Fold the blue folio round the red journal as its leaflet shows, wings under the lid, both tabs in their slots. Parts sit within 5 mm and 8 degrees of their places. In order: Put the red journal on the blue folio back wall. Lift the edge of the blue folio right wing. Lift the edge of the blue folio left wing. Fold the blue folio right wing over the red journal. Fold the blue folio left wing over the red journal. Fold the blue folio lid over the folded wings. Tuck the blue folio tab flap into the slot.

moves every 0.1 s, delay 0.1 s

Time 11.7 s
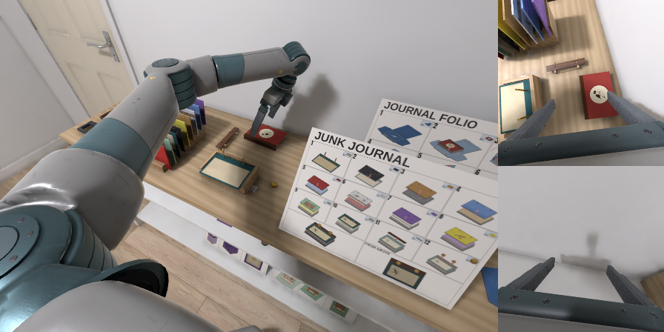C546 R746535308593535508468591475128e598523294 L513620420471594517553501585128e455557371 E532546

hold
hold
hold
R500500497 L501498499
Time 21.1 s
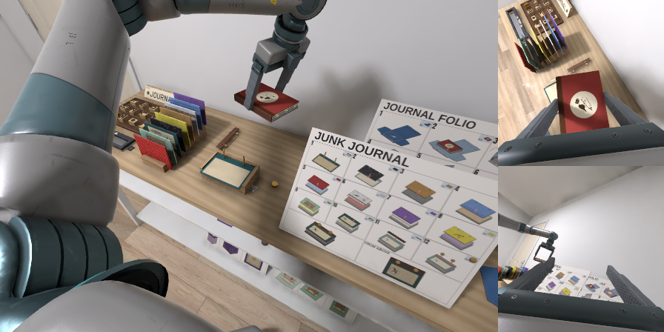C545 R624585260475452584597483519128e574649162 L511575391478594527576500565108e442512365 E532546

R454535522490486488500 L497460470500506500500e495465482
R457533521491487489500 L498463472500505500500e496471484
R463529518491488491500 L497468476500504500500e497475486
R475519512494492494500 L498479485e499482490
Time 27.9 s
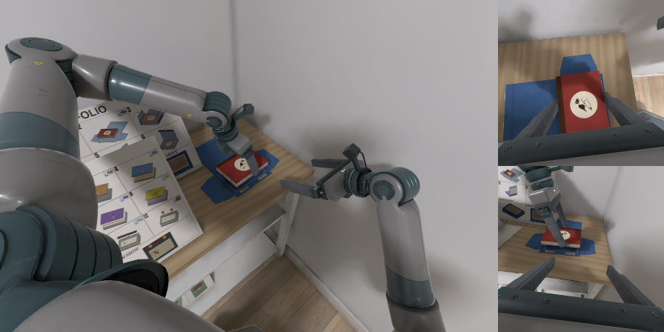C546 R539623364448557564578500563128e586638256 L498636384525594523568500427108e402543358 E532546

hold
R500499498
hold
hold
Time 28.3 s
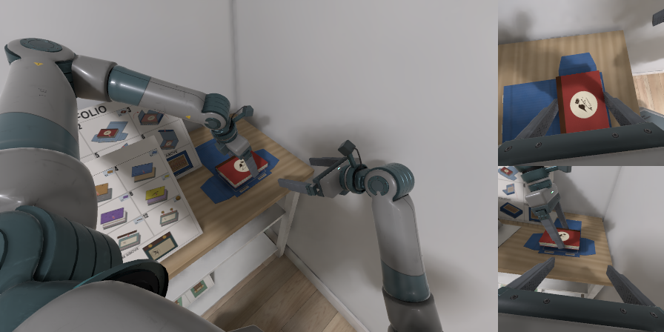C546 R538623365449558564578500563128e585637257 L497636384525594523567500426108e401543358 E532546

R501499498 L501498499
R502499498 L502498499
hold
hold
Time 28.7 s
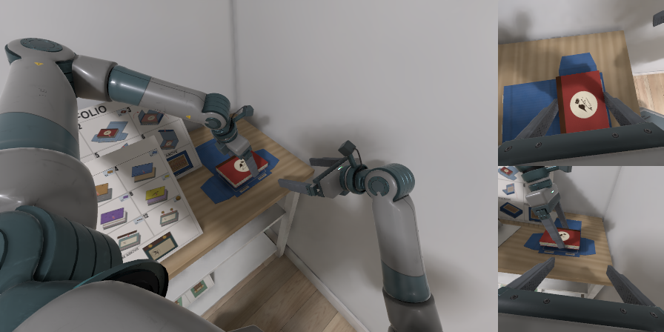C546 R538623364449558564578500563128e586637257 L498636384525594523567500426108e402543358 E532546

R501499499
hold
hold
L500506499
L500513499500501500500
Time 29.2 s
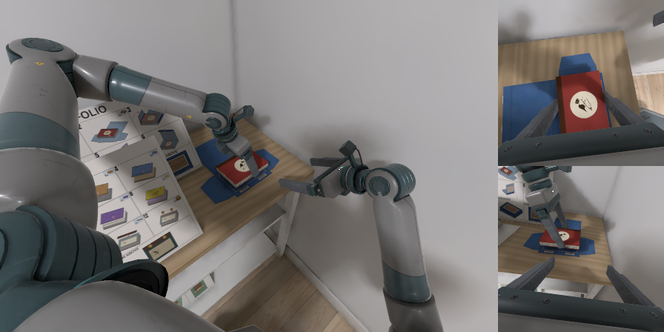C546 R538623364449558564578500563128e586637257 L498636384525594523567500426108e402543358 E532546

L499517499
L499514499
L500508498
hold
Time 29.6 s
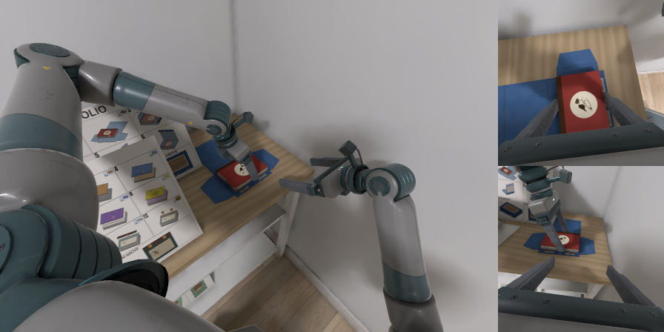C546 R538623364449558564578500563128e586637257 L498642384525594522566500425108e403545359 E532546

hold
hold
L500500499500500500521
hold
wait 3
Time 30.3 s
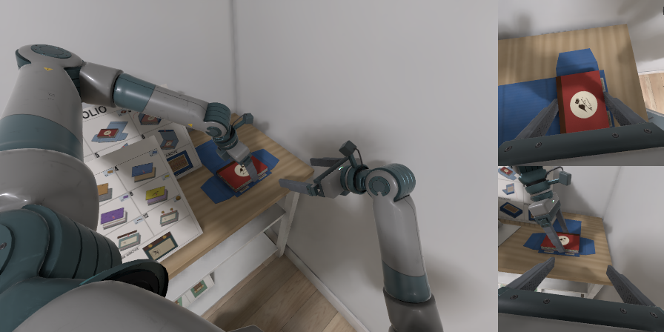C546 R538623365449558564578500563128e586637257 L498642385525594523566500425110e403546359 E532546

hold
L501498499
L506493504498500502500
L512488510496500505500
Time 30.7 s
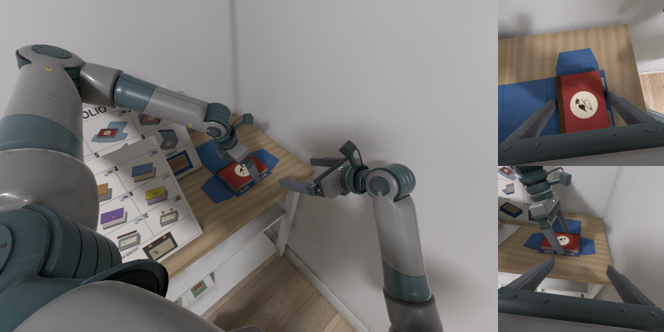C546 R538623364449558564578500563128e586637257 L498642385525594523566500425128e403546359 E532546

L522485519492500509500e544482519
L529486524489500512500e561479523
L532491526488500514500
L531498525488500515500
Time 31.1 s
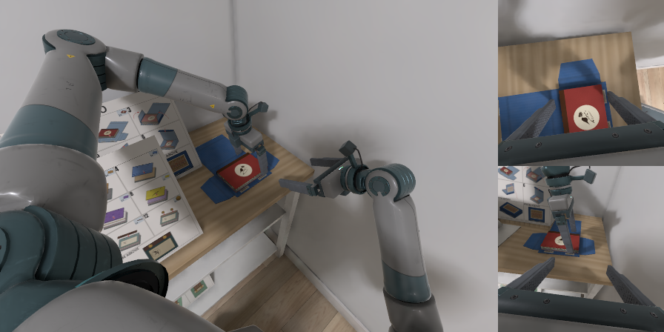C546 R539623365449558564578500563128e586637257 L505638392515598513567500425128e415541364 E532546

L525507519490500512500
L518515513492500509500
L509519507
L504518502
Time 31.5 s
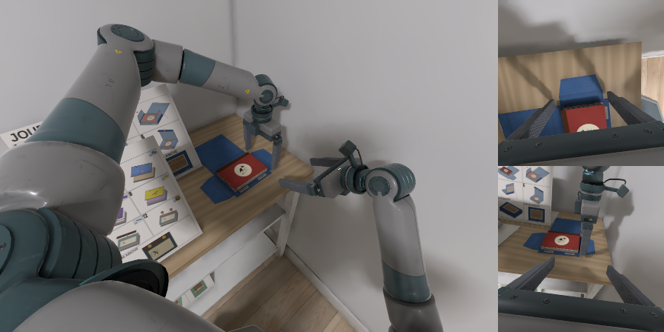C546 R538623364449558564578500563128e585637257 L513641398501600500566499425128e437540370 E532546

L501512499
hold
hold
L500504499500500500475
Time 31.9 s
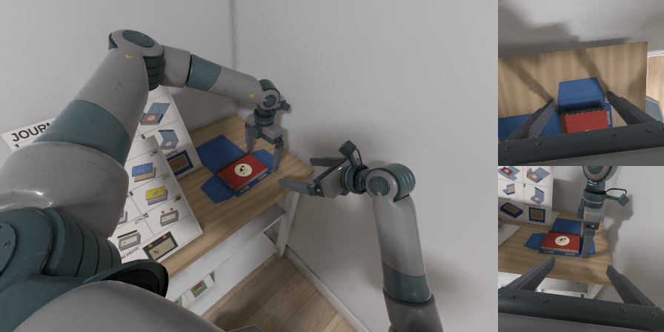C546 R538623365449558564578500563128e586637257 L514645399500600500567500425128e441543371 E532546

hold
hold
hold
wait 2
L501502500503500497500
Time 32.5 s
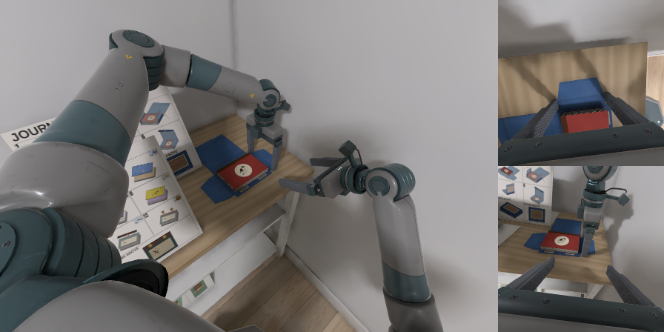C546 R538623365449558564578500563128e586637257 L514645399500600500567500425115e441543371 E532546

L503499501505500494500
L505498502509500490500
L507496503512500487500
L508496503514500485500e469499494
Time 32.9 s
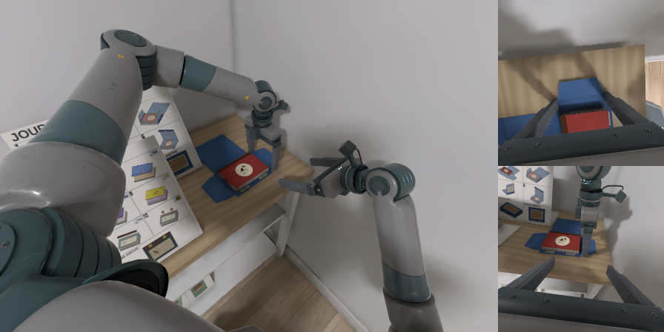C546 R538623365449558564578500563128e586637257 L515644400507600506566500425115e437543371 E532546

L509496502515500484500
L508496502515500484500
L508496501514500484500
L508496502514501484500
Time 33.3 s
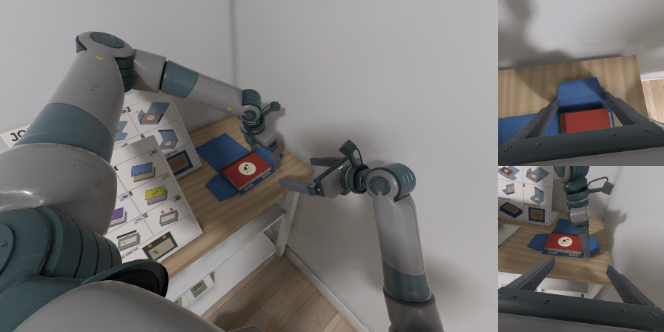C546 R538623364449558564578500563128e586637257 L518643401526594523567500425115e426543368 E532546

L508496501514501484500
L508496501514501484500
L507496501514500484500
L507497501513500486500e481525492
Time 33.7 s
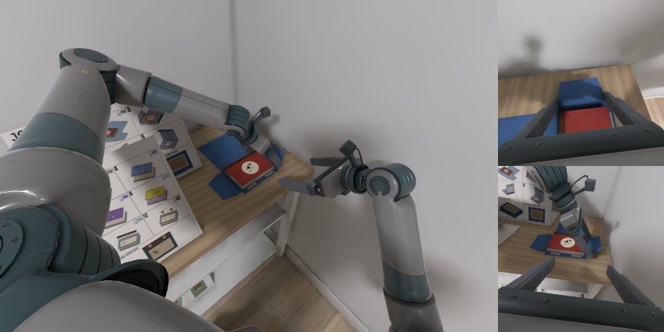C546 R538623364449558564578500563128e586637257 L520642402543582537566500425115e416550365 E532546

L505497500510500488500
L504498500507501493500
hold
L501499499501500499500
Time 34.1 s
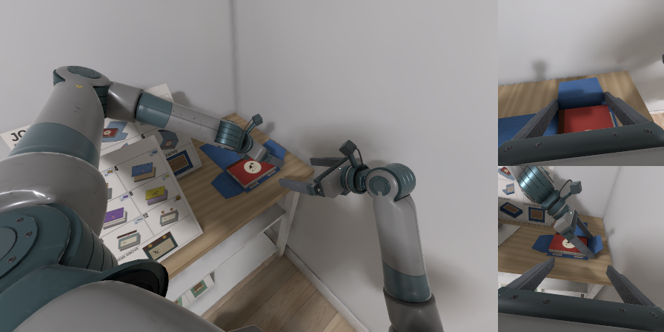C546 R538623364449558564578500563128e586637257 L522641402553571546565500424115e410557362 E532546

hold
hold
L500499499500500500513
hold
hold
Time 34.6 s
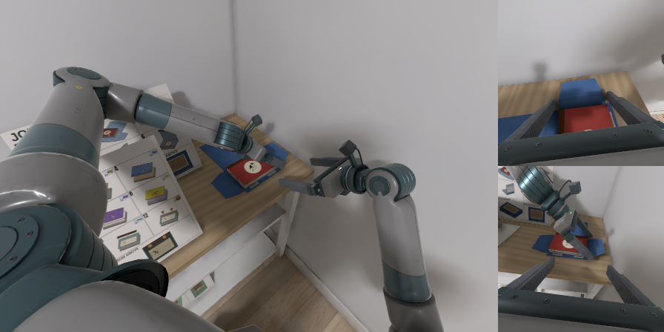C546 R538623364449558564578500563128e586637257 L522641402554571546565500424128e409558362 E532546

hold
L500498499
L497495496498500503500
L492491492495500506500
L487487486491500511500
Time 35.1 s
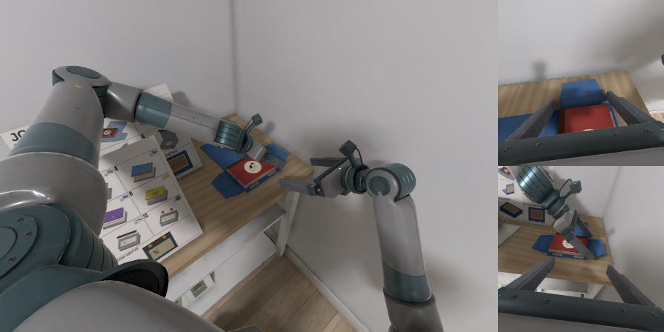C546 R538623364449558564578500563128e586637257 L521641402552572545565500424128e409557362 E532546

L482485481488500514500
L476487475487500516500
L470491471486500517500e502469500
L465496468486500517500e502475499
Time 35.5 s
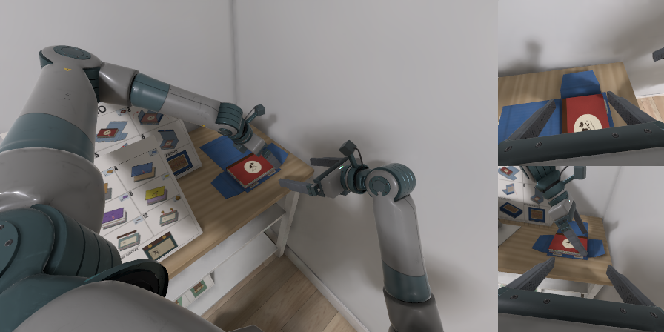C546 R538623364449558564578500563128e586637257 L515636396540585535565500424128e410548363 E532546

L463499465485500517500e501480499
L461502464485500517500e498486498
L460503463485500517500e496495498
L459503464485500517500e495502498
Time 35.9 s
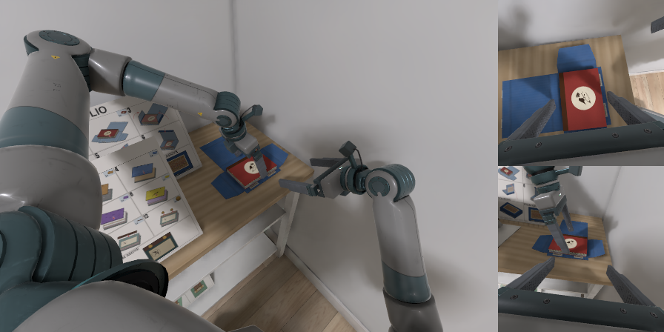C546 R538623365449558564578500563128e586637257 L501637384522596519565500424128e409540362 E532546

L461503464486500517500
L467508469488501514500
L475514476491501511500
L485519485494500507500
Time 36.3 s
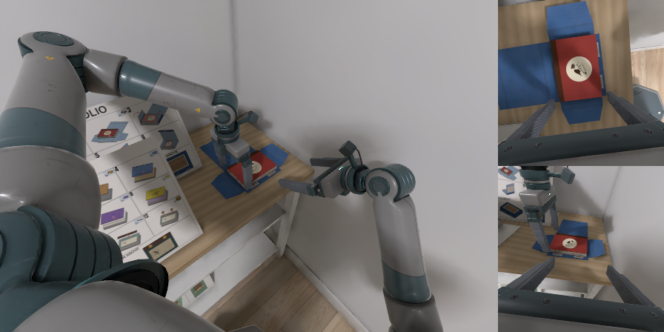C546 R538623365449558564578500563128e586637257 L489639373505600504565500424128e407541361 E532546

L493519493
L498513497
hold
hold
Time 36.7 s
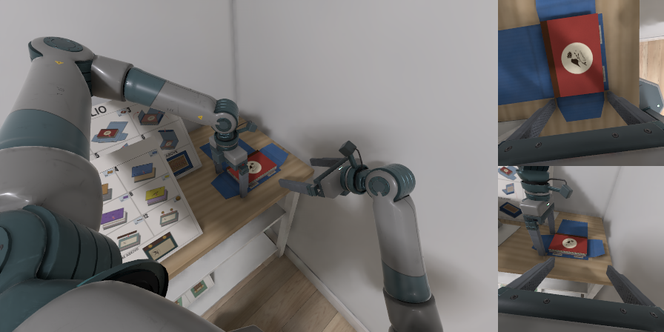C546 R538623364449558564578500563128e586638257 L486645371500600500565500424128e408543362 E532546

L500501499500500500476
hold
hold
hold
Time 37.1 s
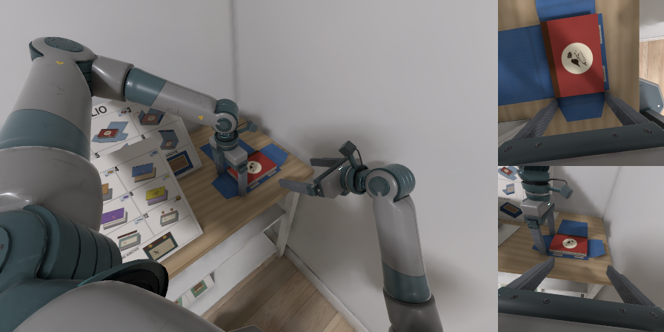C546 R538623365449558564578500563128e586638257 L486645371500600500565500424115e409544362 E532546

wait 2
L499500498498500503500
L498498496495500506500
L497497495491500510500
L496496493488500514500e535494513
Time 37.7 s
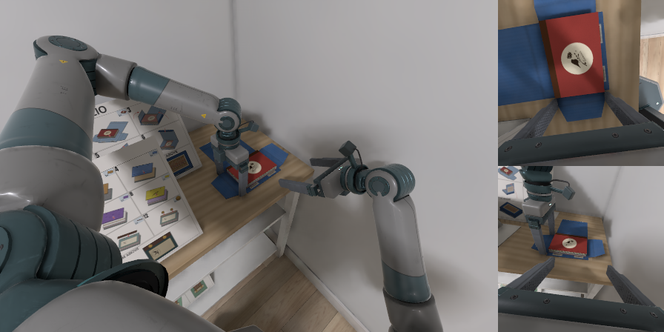C546 R538623365449558564578500563128e586637257 L486645371496600496565500424115e410543363 E532546

L496496493487500516500e540494514
L496496493486501517500e544498514
L496496493486501517500e545501513
L497496493486501517500
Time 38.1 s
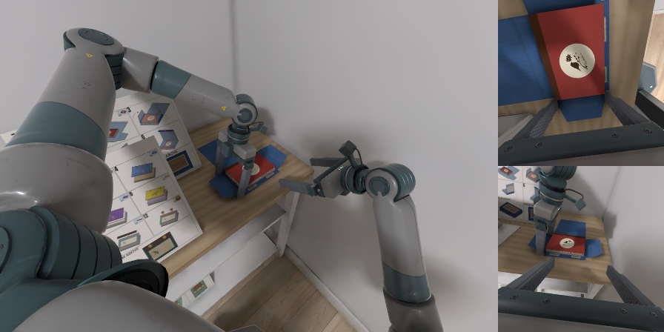C546 R538623364449558564578500563128e586637257 L484643369477595481565500424115e422541367 E532546

L497496493487501516500
L497496494487501516500
L497496494487502516500
L497496494487501517500
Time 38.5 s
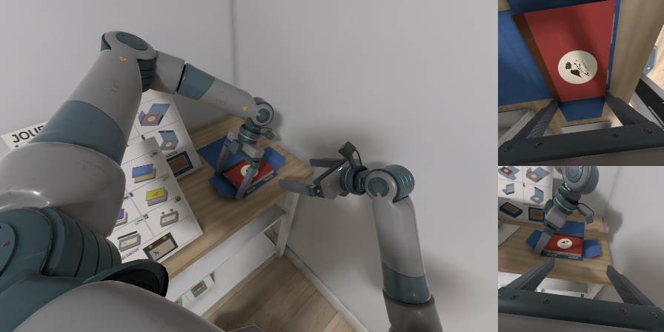C546 R538624364449558564578500563128e585638256 L483643367459585465564500423115e436544370 E532546

L498496494488501515500
L499496495491501512500
L499497496494501507500
hold
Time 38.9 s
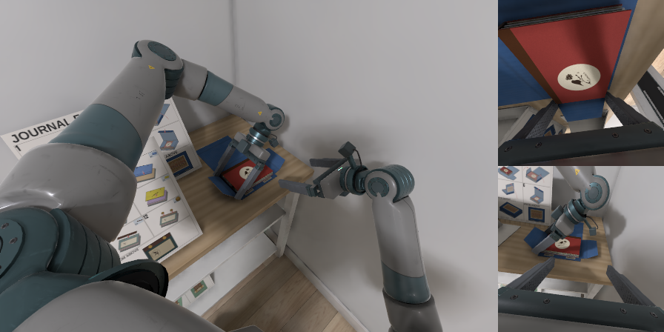C546 R538624364449558564578500563128e585638256 L482642365446571455563500423115e449548372 E532546

hold
hold
hold
L500499499500500500513
hold
